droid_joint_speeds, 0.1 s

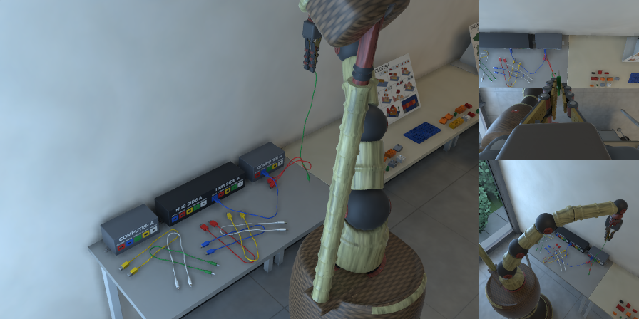R joints 28 31 7 57 0 85 -37, 658 -337 560, 1 -1 -100, 16 -99 1, 9. Torso joints 341. Base. Camera -592 879 1423, 65 -46 -61, -57 -82 3

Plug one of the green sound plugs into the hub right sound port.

[0.00, 0.00, 0.00, 0.00, 0.00, 0.00, 0.00, 1.00, 0.000, 0.000, 0.000, 0.00]
